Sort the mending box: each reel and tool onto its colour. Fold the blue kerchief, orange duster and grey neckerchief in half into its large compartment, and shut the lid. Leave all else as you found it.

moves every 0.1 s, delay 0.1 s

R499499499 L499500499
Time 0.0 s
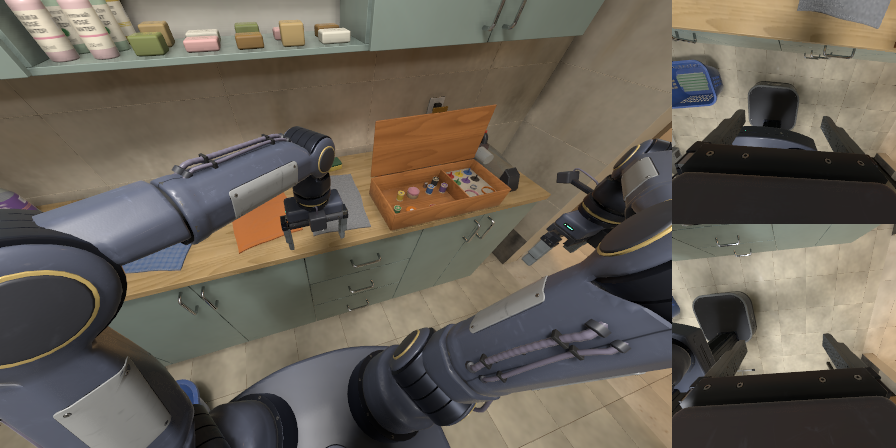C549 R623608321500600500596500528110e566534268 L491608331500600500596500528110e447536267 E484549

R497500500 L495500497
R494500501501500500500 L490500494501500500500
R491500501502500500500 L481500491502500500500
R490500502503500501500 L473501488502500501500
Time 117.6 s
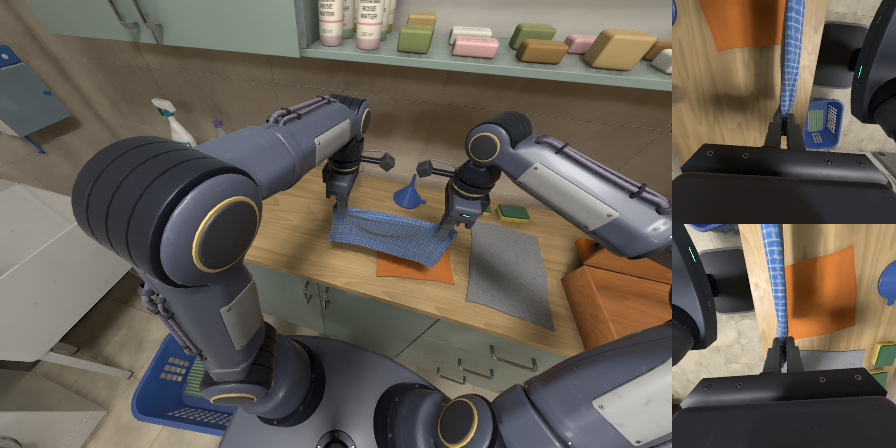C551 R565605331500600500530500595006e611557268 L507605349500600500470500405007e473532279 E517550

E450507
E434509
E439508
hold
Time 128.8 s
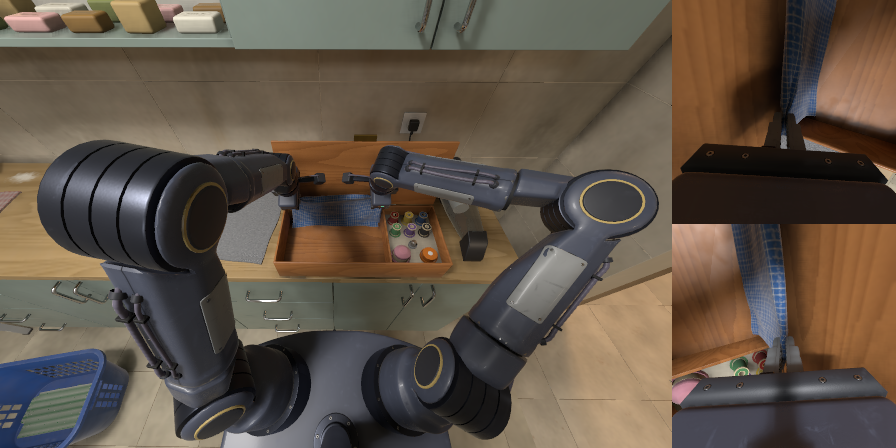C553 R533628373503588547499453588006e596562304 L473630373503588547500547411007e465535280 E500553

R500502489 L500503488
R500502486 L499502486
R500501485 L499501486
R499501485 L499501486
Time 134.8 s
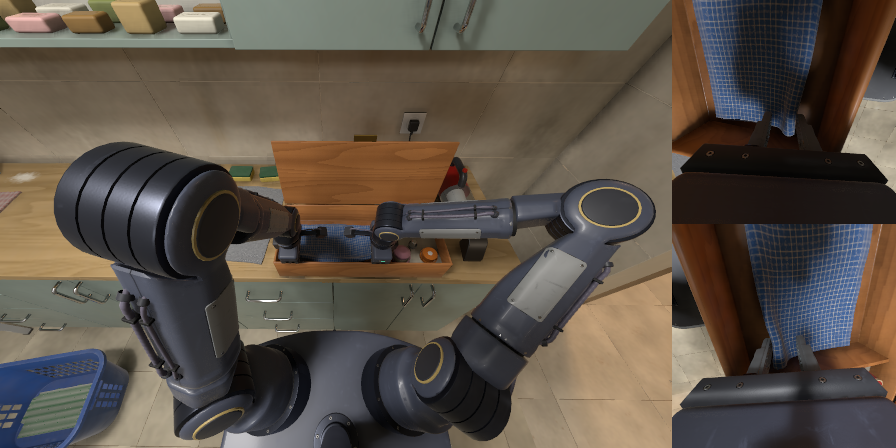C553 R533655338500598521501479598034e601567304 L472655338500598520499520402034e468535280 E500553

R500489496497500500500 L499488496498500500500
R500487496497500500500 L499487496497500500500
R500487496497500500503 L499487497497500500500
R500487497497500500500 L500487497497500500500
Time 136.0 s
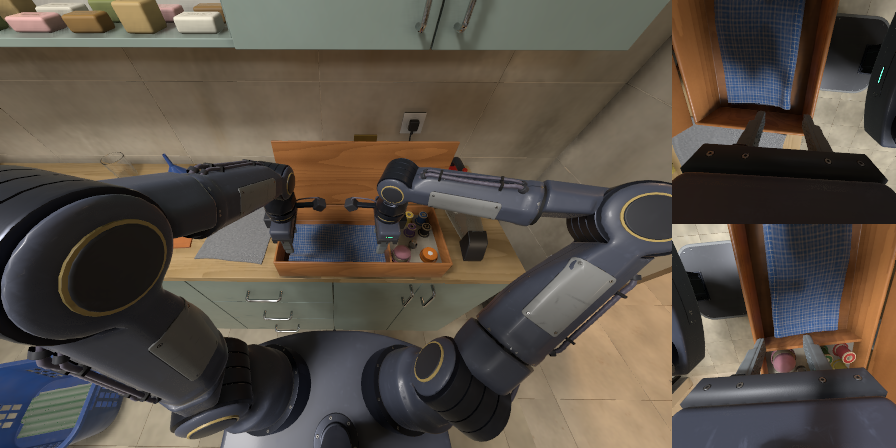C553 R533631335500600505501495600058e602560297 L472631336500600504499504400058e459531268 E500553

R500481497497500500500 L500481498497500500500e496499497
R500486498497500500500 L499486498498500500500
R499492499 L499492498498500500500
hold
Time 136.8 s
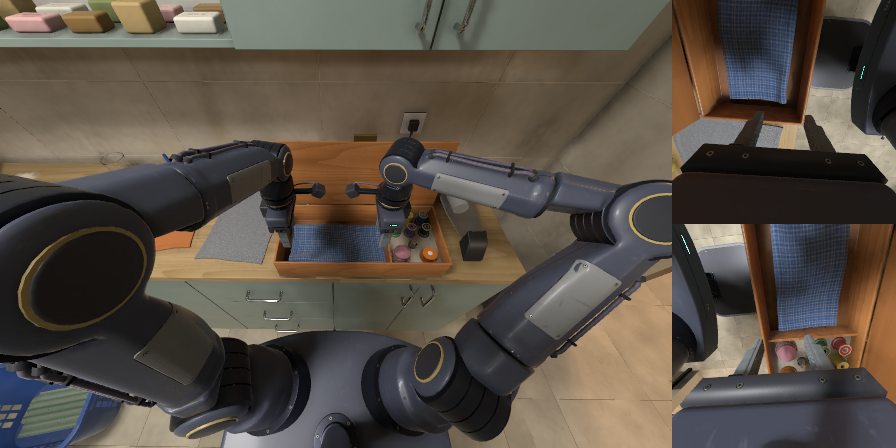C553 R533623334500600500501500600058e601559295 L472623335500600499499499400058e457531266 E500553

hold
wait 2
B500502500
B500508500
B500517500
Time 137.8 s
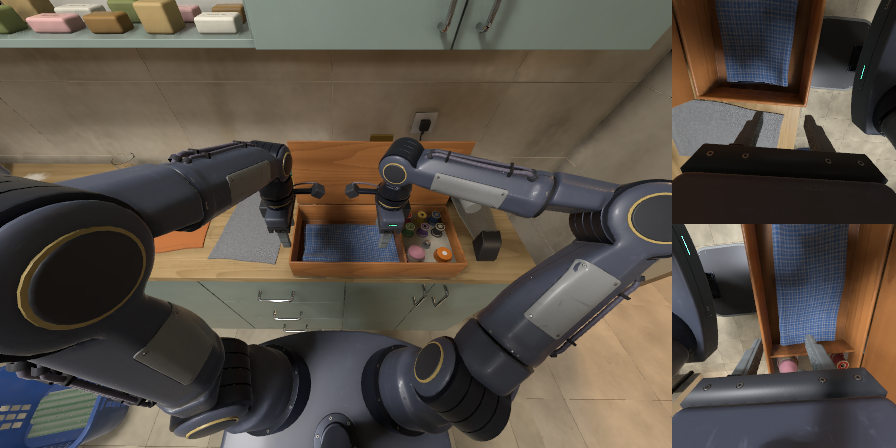C553 R533623334499600500501500600061e602559296 L472623335500600499499499400058e458531266 E500553

B500556500
B501562500
B501567499
B500568499
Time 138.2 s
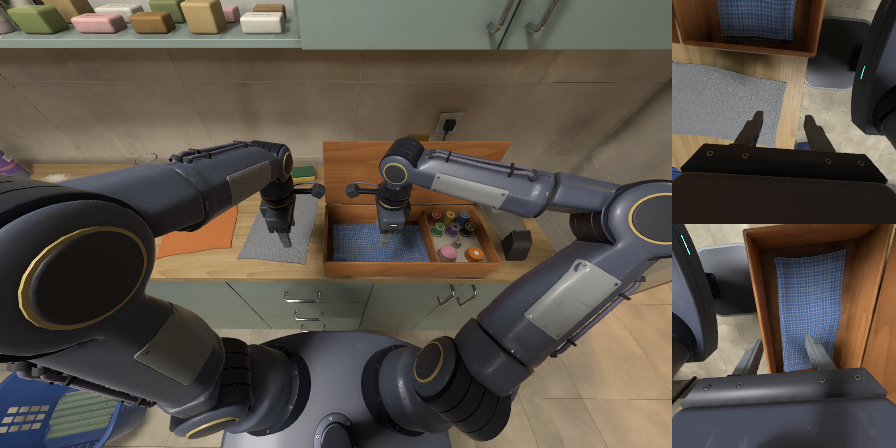C553 R533623334499600500501500600061e604559296 L472623335500600499499499400058e460531266 E500553

B500569500
B500570500
B500567499
B500566499
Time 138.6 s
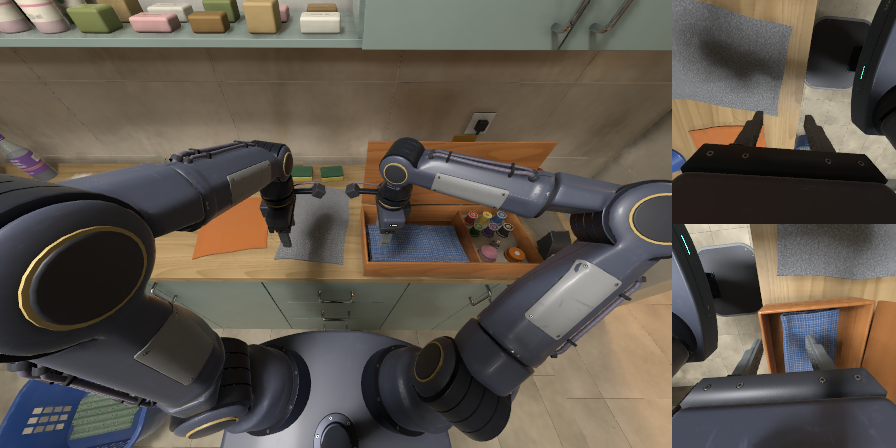C553 R533623334500600500501500600061e605559295 L472623335500600499499499400058e460531266 E500553

B500563500
B500558500
B501552499
B501544499
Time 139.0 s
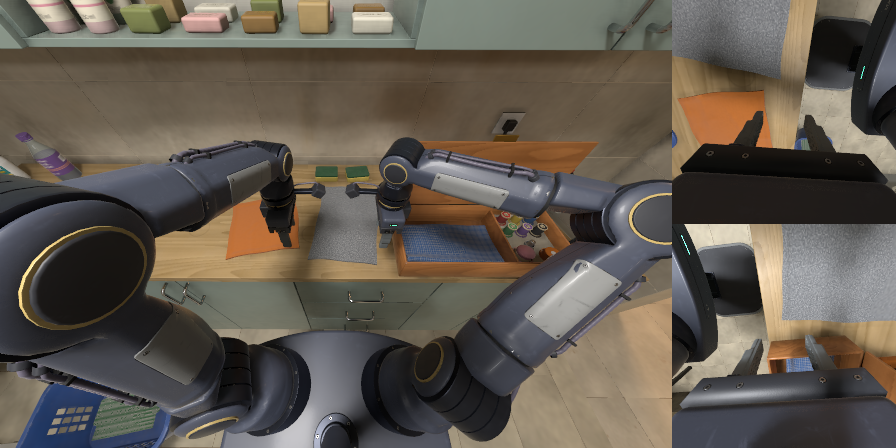C553 R533623334500600500501500600061e604559295 L472624335500600499499499400058e460531266 E500553

B500537500
B500529500
B500519500
B500509500
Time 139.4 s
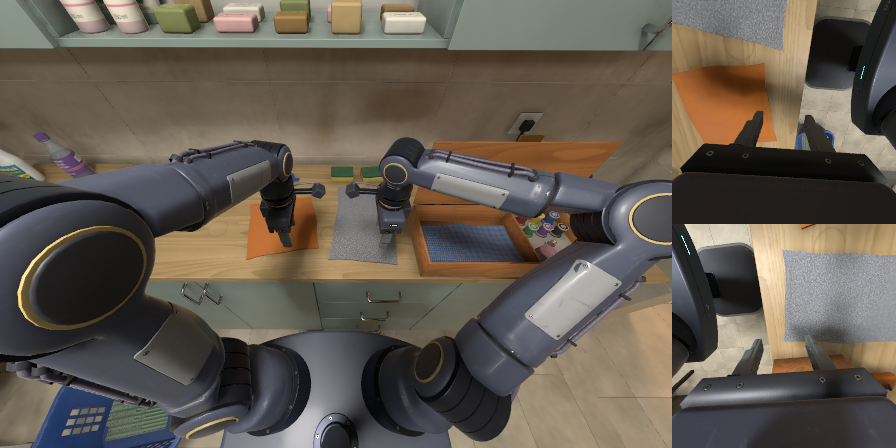C553 R533623334500600500501500600061e603559295 L472623335500600499499499400058e459531266 E500553

hold
hold
hold
hold
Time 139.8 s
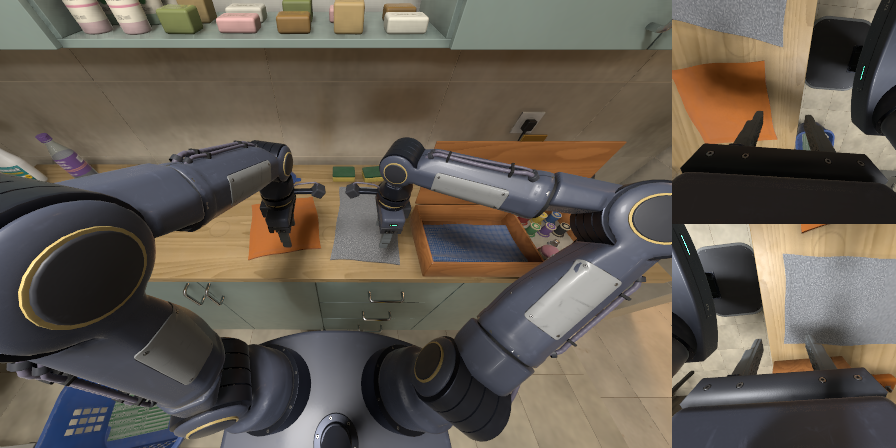C553 R533623334500600500501500600061e600559295 L472623335500600499499499400058e456531266 E500553

R498499500
R495501503 L495501502
R490502506500499500500 L491503506500499500500
R482504512500498500500 L486505511500498500500
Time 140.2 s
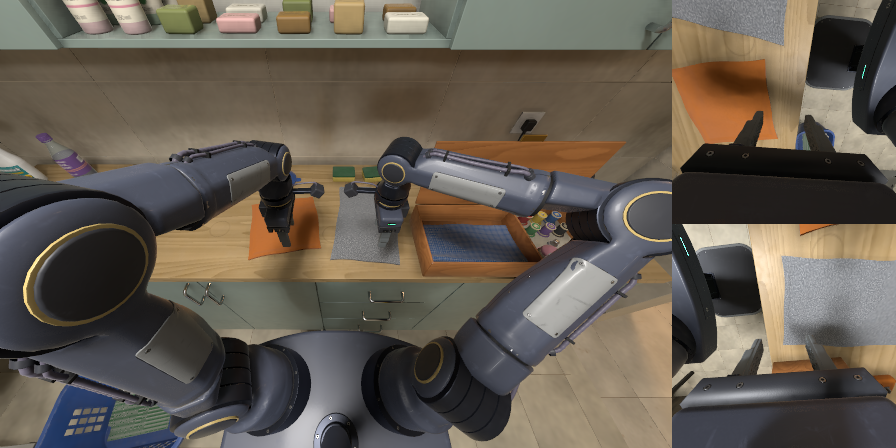C553 R532624336500600500501500600061e600559297 L471624336500600499499499400058e456531267 E500553

R476506517500497500500 L482506515500497500500
R470508522500497500500 L477508519501497500500
R465508525500497500500 L473509520501496500500
R461509527501496500500e466519536 L470510523500496500500
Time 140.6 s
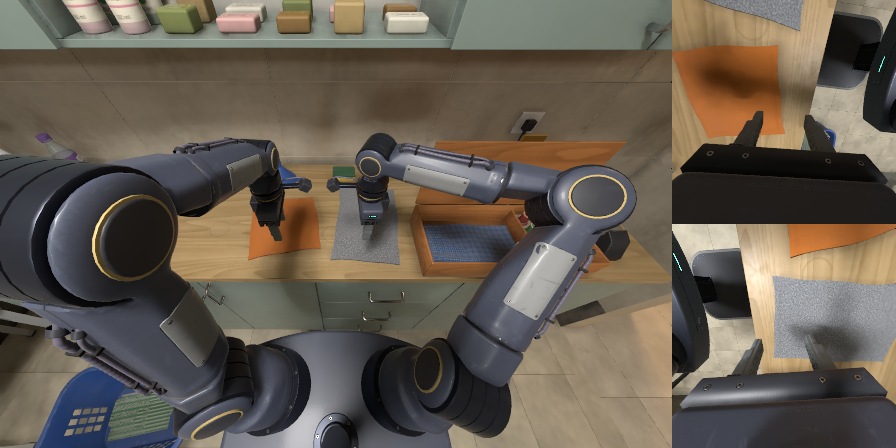C553 R521627344500600499497501600061e592563307 L463627343500600500503500400058e458532273 E500553

R461510528501496500500 L468511525500496500500
R461511529501496500500 L468512526501495500500
R460510529501496500500 L467511526501495500500e501512531
R460509529501496500500 L468511525500495500500
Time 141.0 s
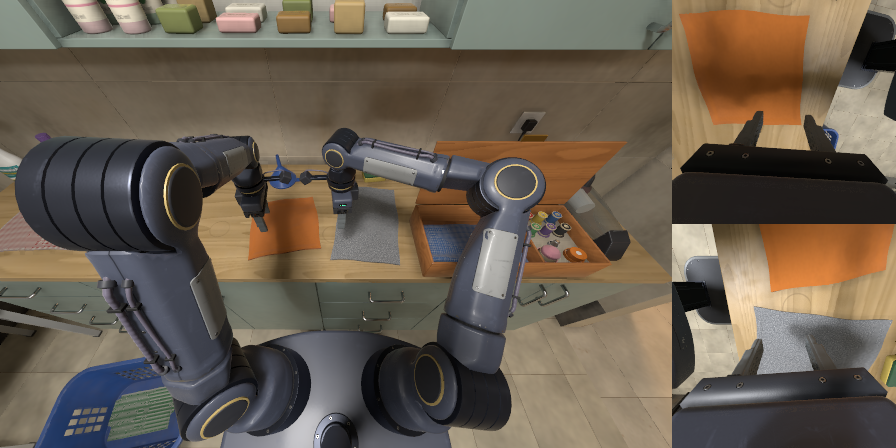C553 R504631356500600499491501600061e577570321 L449632354500600500510500401058e458536284 E500553

R460510529501496501500 L469513525500496500500
R462510528501496501500e455522516 L473517522501496500500
R464512527501496500500 L477521517501496500500
R469518523501497500500 L485526511
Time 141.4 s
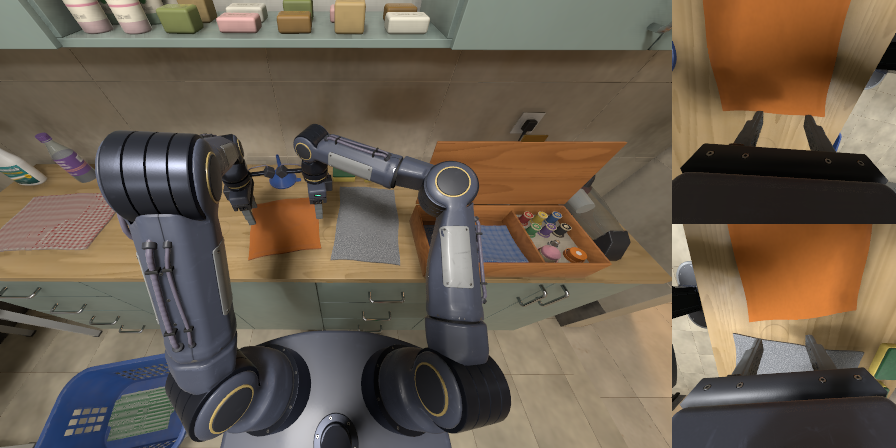C553 R487636369500600499485501599061e557579329 L437639365500600499516499401058e457542297 E500553

R477525517501498501500 L492529506
R487532510 L497529502
R496535504 L499527500e503512515
R500530501 L500521500
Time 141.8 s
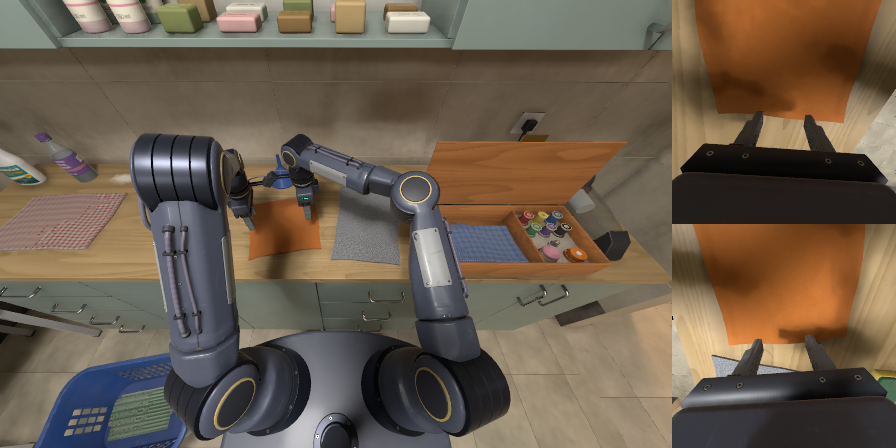C553 R479648376500600500482500598061e544587332 L433652367500600499518499402058e455548306 E500553

R500525499 L501517499
R500518499 L500512499
R501511499500500500500 L500509499
R501508499 L501506499
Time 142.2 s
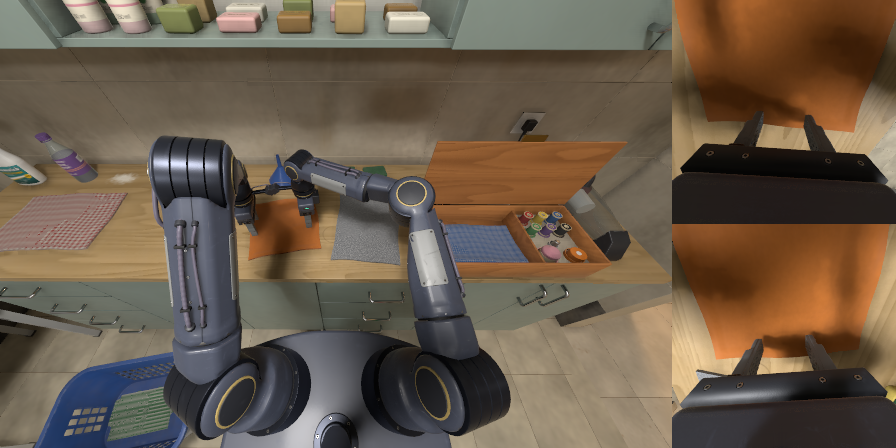C553 R478658376500600500482500598061e545592334 L433659367500600500518500402058e456551310 E500553

R501507499e500508502 L501505499
R501507499 L501505499
R501506499 L501505499
L500503499
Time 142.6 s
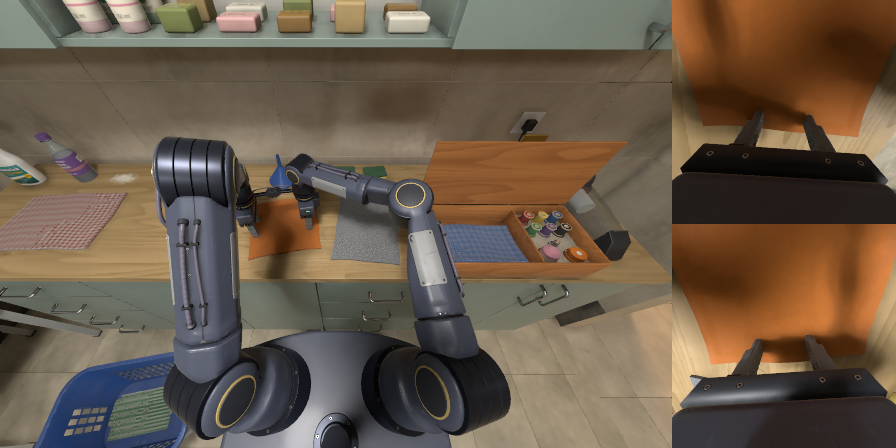C553 R478662376500600500482500598061e545594335 L433662367500600500518500402058e456553311 E500553

R501500499500500500497
hold
hold
R500500499500500500509
hold
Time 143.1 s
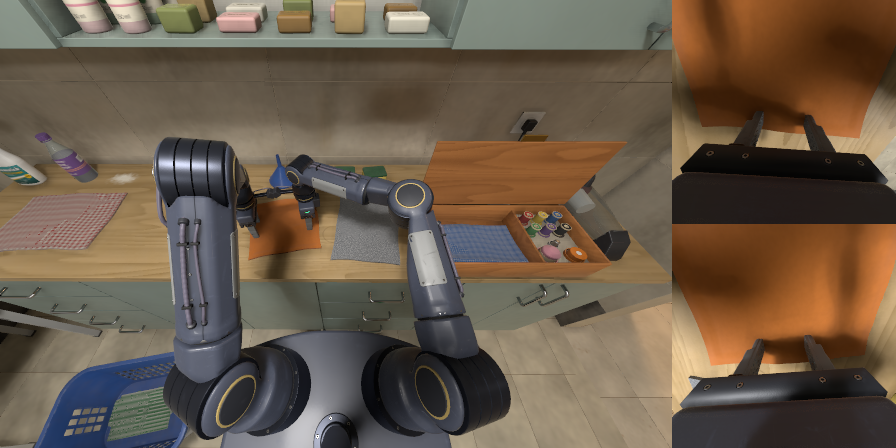C553 R478662376500600500482500598058e545595335 L433662368500600500518500402058e455553312 E500553

hold
R500501499 L500501499
R501502499500500500491 L500502499500500500493
hold
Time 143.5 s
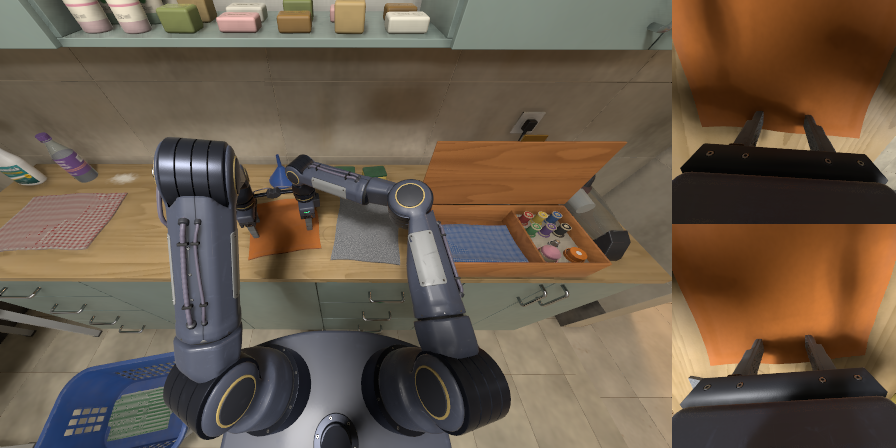C553 R478662376500600500482500598059e545595335 L433662368500600500518500402058e455553312 E500553

hold
hold
R500501499500500500495 L500502498500500500494
hold
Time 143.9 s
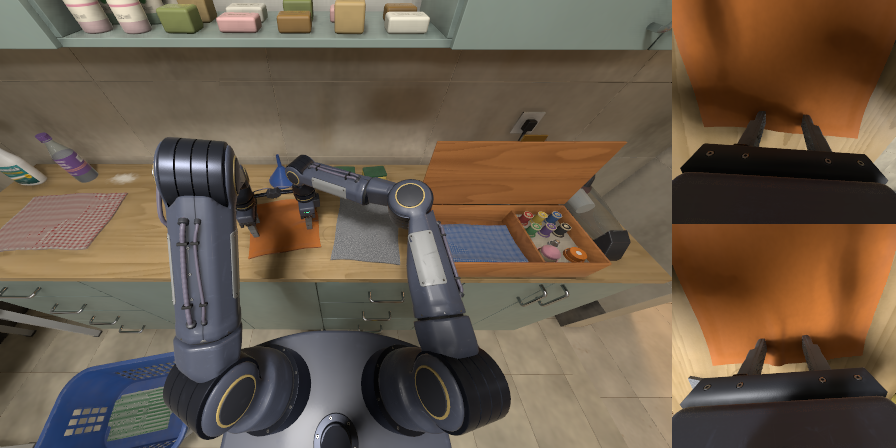C553 R478662376500600500482500598051e545595335 L433662368500600500518500402051e455553312 E500553

hold
R500502499500500500494 L500502499499500501494
hold
L501501499500500500500
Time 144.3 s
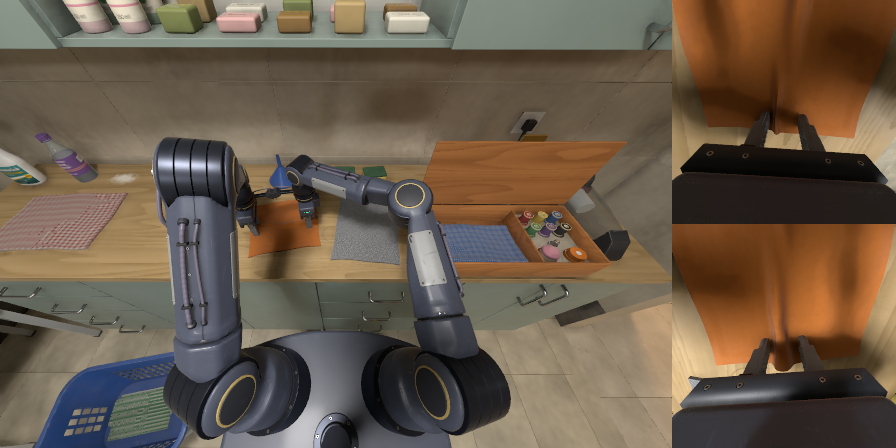C553 R478662376500600500483500598040e545595335 L433662368500600500518500402040e455553312 E500553

hold
hold
R501501499500500500494 L500502498500500500494
hold
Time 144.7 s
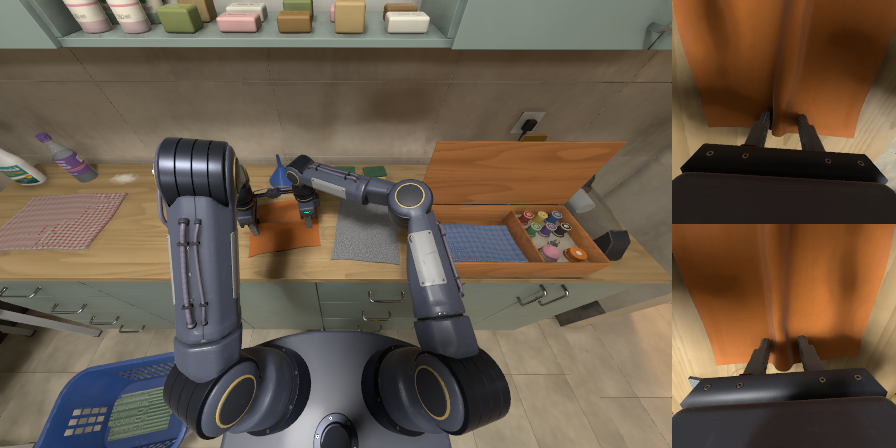C553 R478662376500600500483500598040e545595335 L433662368500600500518500402040e455553312 E500553

hold
R501502499500500500494 L500502498499500500494
hold
hold
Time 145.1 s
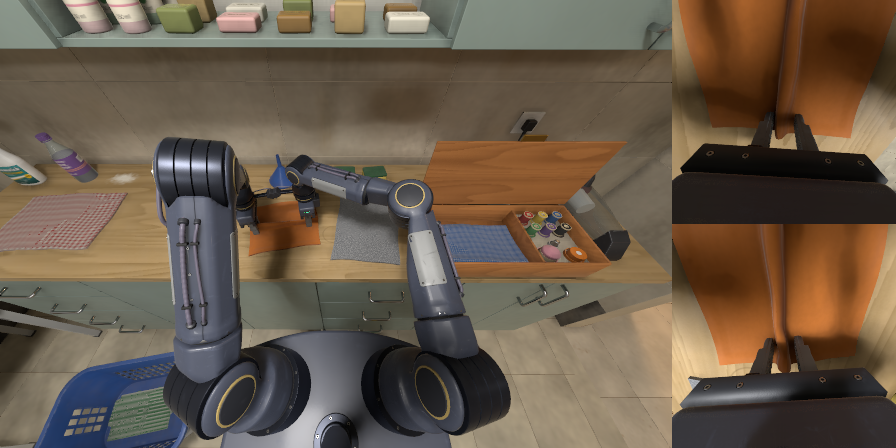C553 R478662376500600500483500598029e545595335 L433662368500600500518500402028e455553312 E500553

hold
R500501499500500500493 L500502499500500500494
hold
hold
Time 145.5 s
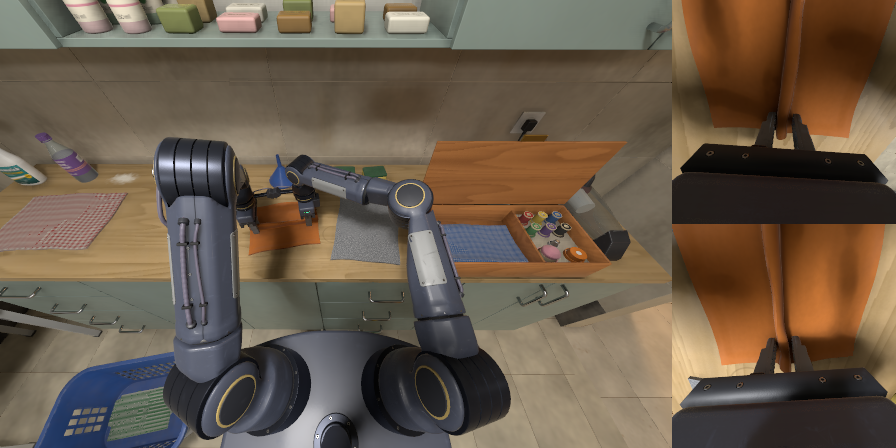C553 R478662376500600500483500598022e545595335 L433662368500600500518500402023e455553312 E500553

hold
R501502499500499500494 L501502498500500500494
hold
R501501499500500500500
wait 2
R500502499500500500494 L500501499499500500494
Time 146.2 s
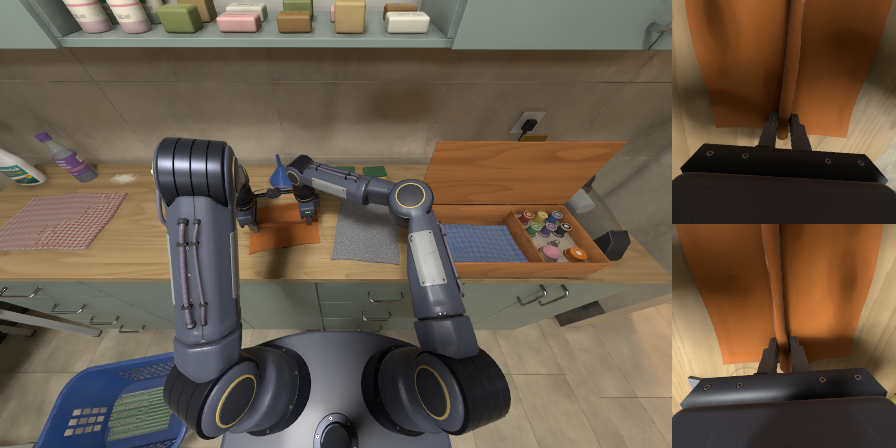C553 R478662376500600500482500598016e545595335 L433662368500600500518500402017e455553312 E500553

hold
L500502499
hold
R501501499500500500496 L500502499500500500496
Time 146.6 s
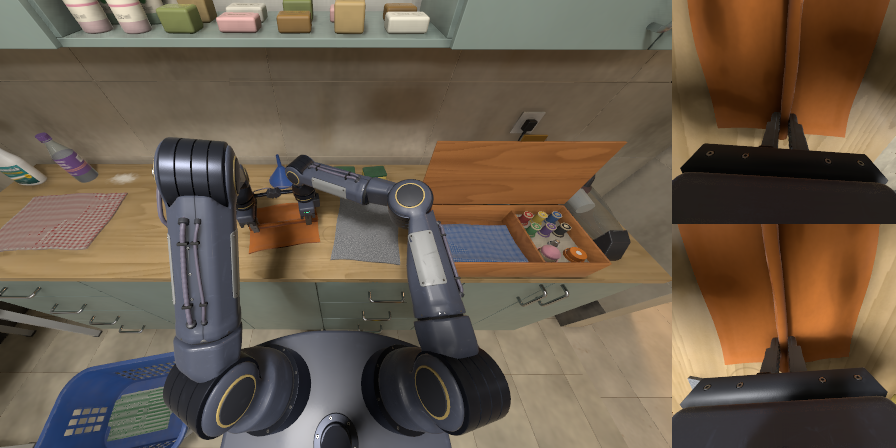C553 R478662376500600500482500598011e545595335 L433662368500600500518500402011e455553312 E500553

hold
hold
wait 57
R501496499 L500496498
R501490498 L500490497
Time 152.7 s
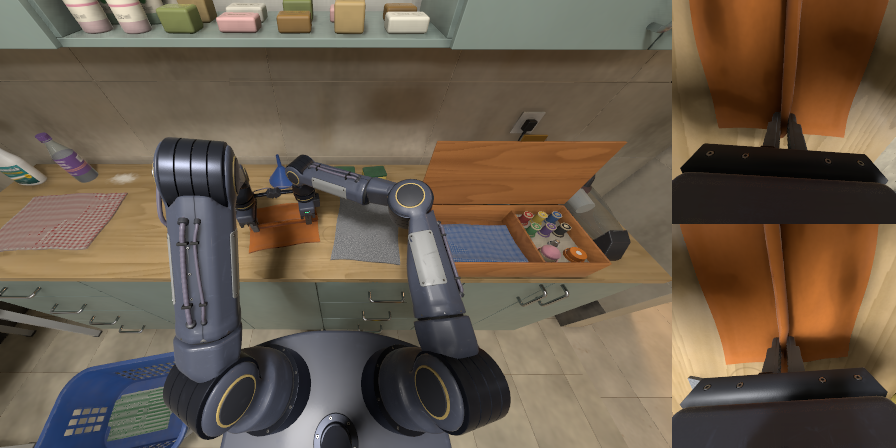C553 R478662376500600500482500598008e545595335 L433662368500600500518500402009e455553312 E500553

R500482498 L501482497
R500475497 L501475497
R501471497 L500471497e504489488
R501469497 L500469498
